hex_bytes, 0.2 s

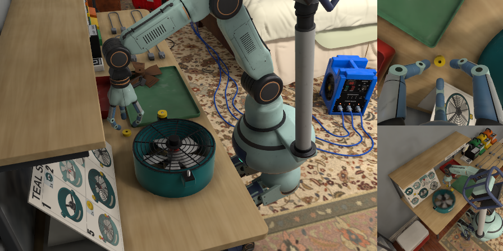R -204 711 915, 0 100 1, 34 1 -94, 45, tips 0 -31 146, 27 15 147, -26 15 147. Base. Camera 772, 1 62 78, 100 -1 0

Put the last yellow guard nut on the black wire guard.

80180389E800800800B168008228007EB7F87FF8157F3800800800800
